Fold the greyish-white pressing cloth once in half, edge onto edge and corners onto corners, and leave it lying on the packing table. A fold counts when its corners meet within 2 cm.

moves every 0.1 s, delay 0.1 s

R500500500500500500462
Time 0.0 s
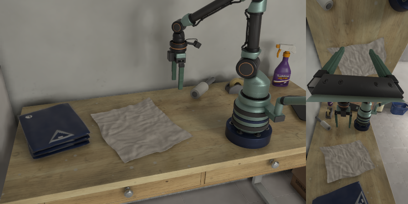C531 R524643527500600500522500402080

R497502504500505500500
R492505510500512500500
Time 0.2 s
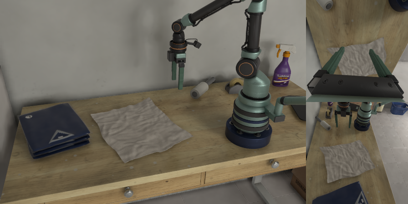C531 R524643528500600500519500402063

R488508515500517500500
R486510518500518500500
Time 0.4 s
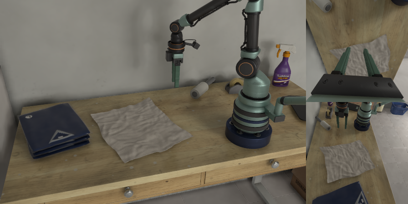C531 R521645531500600500507500400042

R483513521500518500500
R482515522500518500500
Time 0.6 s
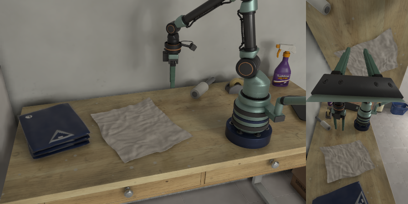C531 R517648536500600500493500400042

R482516523500518500500
R481517523501518501500
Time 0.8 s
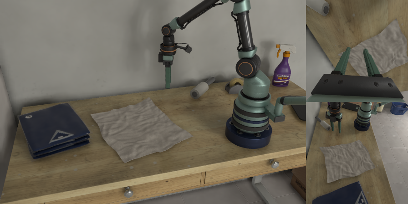C531 R514651541501600500479500402042

R482519522501519501500
R483521521500518500500
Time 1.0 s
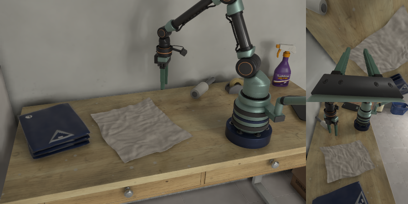C531 R510655546500600500465500406042

R483523521500518500500
R485524519501518501500
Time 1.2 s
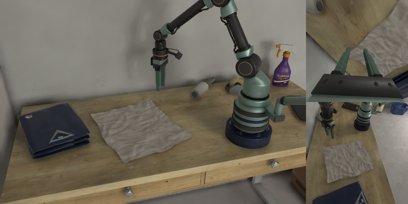C531 R506661551501600499453500412042

R487525517501518501500
R488525515500518500500
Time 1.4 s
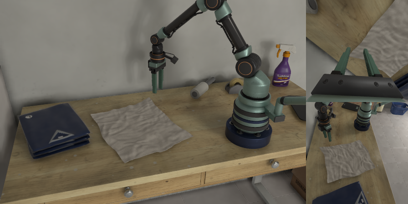C531 R503666555500600500441500419042

R490524512500518500500
R493523509501518501500
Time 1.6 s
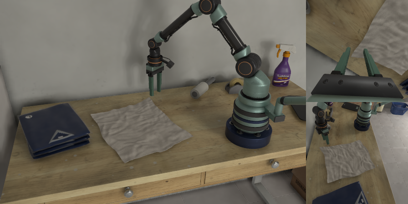C531 R501672557501600499430500428042

R495521506501518501500
R496517504500518500500
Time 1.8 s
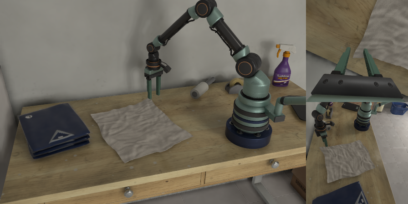C531 R500677559500600500421500439042

R497510503500513500500
R499504501500506500500
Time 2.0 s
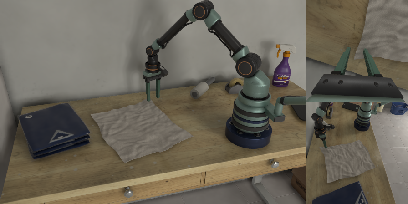C531 R499679560500600500415500448042

R500501500
hold
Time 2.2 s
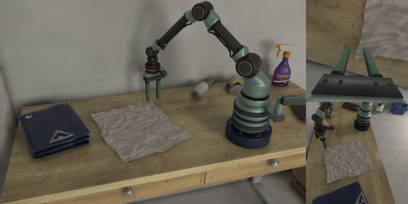C531 R499679560500600500414500449042

R500500500500499500495
R499500500
R498502499
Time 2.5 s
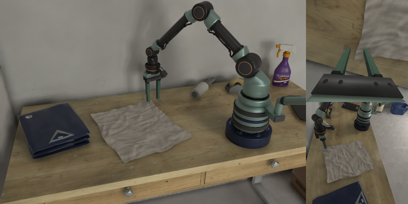C531 R499679560500600500414500449042

R497504497
R496504497500500500495
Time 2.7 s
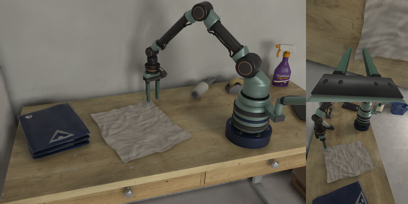C531 R499680559500600500414500448037

R496504498
R497504498500500500495
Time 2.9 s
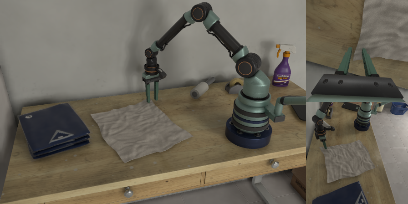C531 R498681559500600500414500448032

R498504499
R499505500
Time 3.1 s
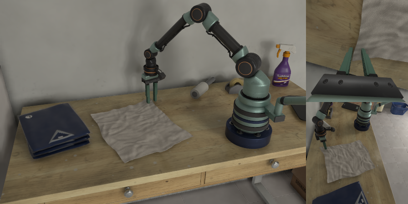C531 R497682558500600500414500448027

R500506500
R500506500
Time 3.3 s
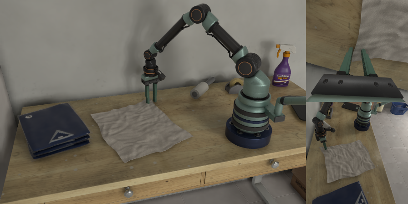C531 R497683558500600500414500448027

R500500500
hold
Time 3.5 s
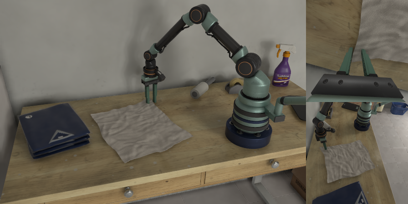C531 R497683558500600500414500448027

hold
hold
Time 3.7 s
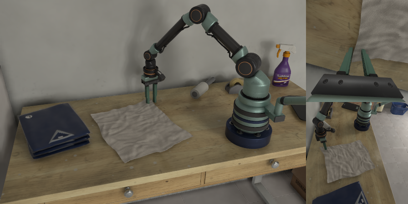C531 R497683558500600500414500448027

hold
hold
R501502500
R501503500500500500495
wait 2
R501503499500501500495
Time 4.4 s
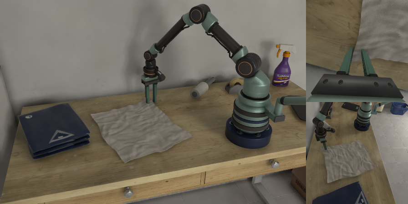C531 R497683558500600500414500448022

hold
R501503500500500500495
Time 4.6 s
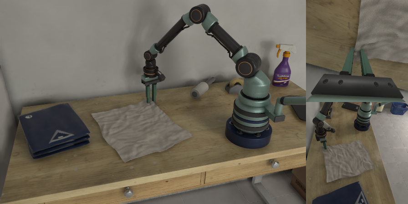C531 R497683558500600500414500449018

hold
R501503500500500499496
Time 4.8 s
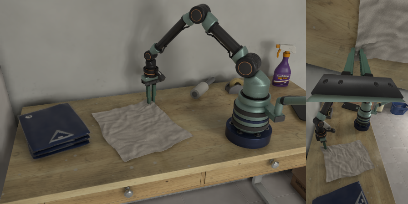C531 R497683558499600500414500449014

hold
R501503499500500500497
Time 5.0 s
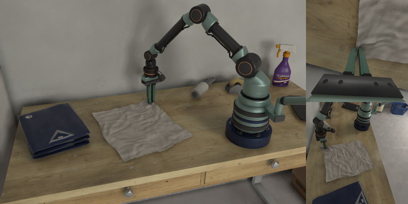C531 R497683559500600500414500449009

hold
R501503499500500499497
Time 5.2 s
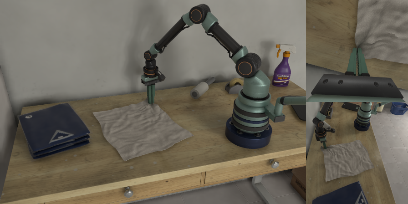C531 R497683558499600500414500449004

hold
hold
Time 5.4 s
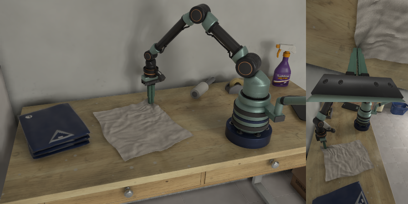C531 R497683558500600500414500449002

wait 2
R493492494500500500505
R483481488501500501500
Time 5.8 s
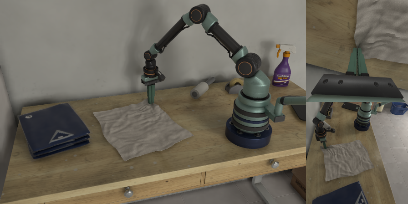C531 R497683558500600500414500449002

R472474483502500503500
R466473479502500503500
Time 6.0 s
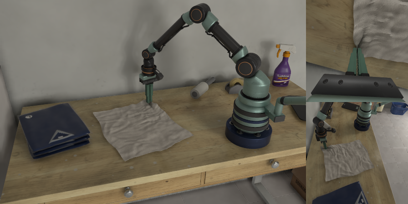C531 R492678555498600501414499449003

R461475476501500503500
R459479474501500504500
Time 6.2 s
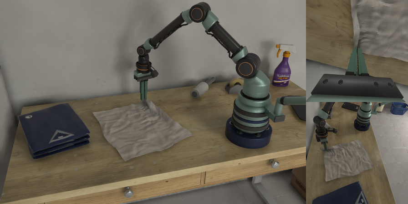C531 R484672550496600502414498449003

R457484472501500504500
R456489472501500504500
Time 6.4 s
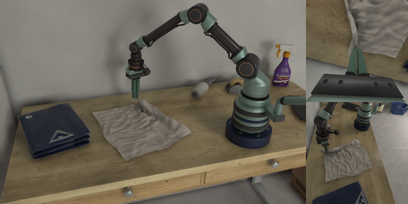C531 R474668545493600503414496449003

R455494471501499504500
R457498472501499504500
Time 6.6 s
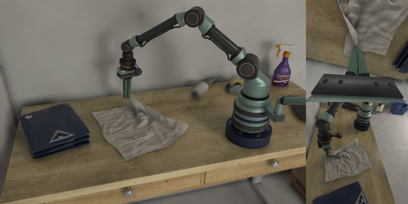C531 R464666539491599503414494449003

R462501476500500504500
R468503480500500504500
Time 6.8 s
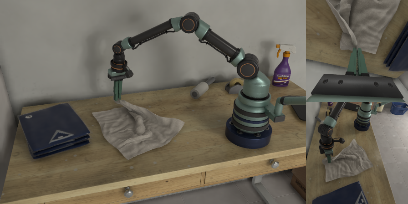C531 R455665533488599504415492448003

R482503488
R494501496
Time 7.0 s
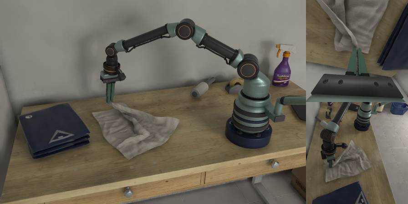C531 R449666529486599504415490448003

hold
hold
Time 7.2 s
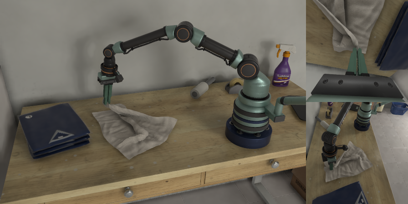C531 R448666529485599504415489448003

hold
hold
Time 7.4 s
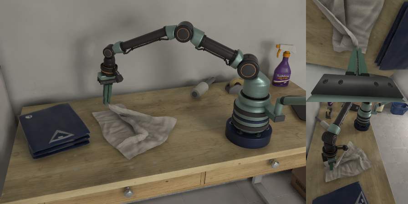C531 R448666529485599504415489448003

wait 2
R491504498501500503500
R482509496501500506500
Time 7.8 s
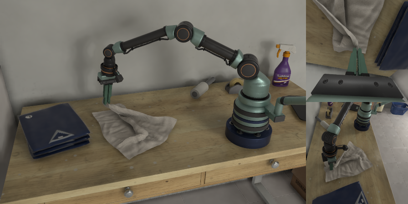C531 R447667529483599504415488448003

R479514495
R479517495500500502500
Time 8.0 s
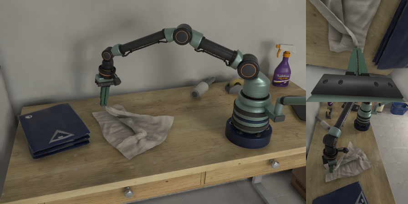C531 R442670528480598505416486448003

R486518496
R494516497
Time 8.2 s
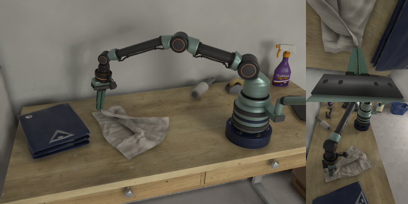C531 R439674527480598505416485448003

R498512499
R499509500
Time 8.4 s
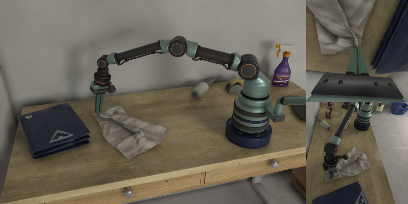C531 R438677527480598505416485448003

R500505500
hold
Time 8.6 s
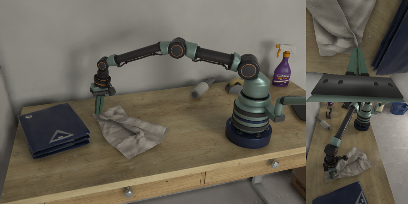C531 R438678527480598505416485448003

hold
R498501497
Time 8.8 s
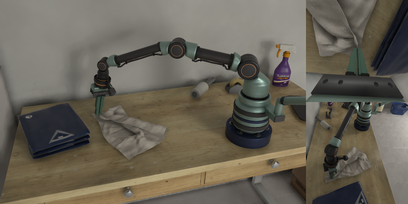C531 R438678527480598505416485448003

R496502495500500501523
hold
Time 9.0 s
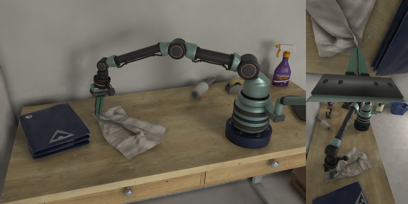C531 R438678525479598505416484448003

hold
hold
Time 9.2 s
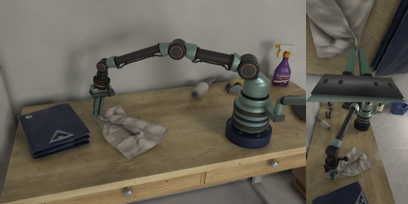C531 R437678525479598505416484448026

R501497499
R504486497500497498500
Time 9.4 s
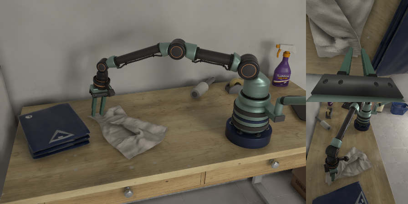C531 R438678525479598505416484448026

R510475495501494497500
R520474491501493496500
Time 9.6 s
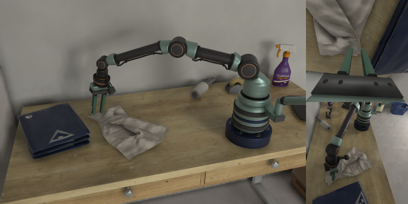C531 R440673524481598504418486444026

R529476486500493496500
R537480482500493496500
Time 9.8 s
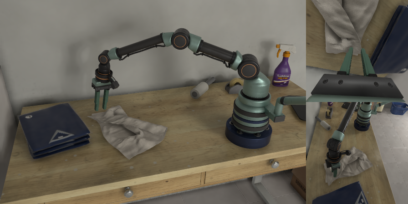C531 R446667521483599503421489440026

R542485479500493496500
R545490477500493495500
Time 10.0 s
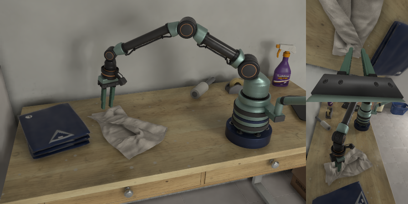C531 R455664516485599503424490436026

R547495477500493495500
R548499477500493495500
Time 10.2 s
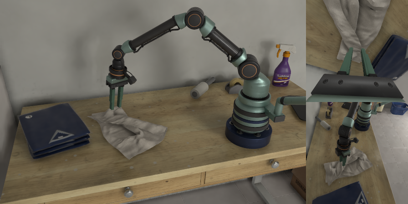C531 R465662511488599502427493432026

R548502476500492495500
R548506476500492495500
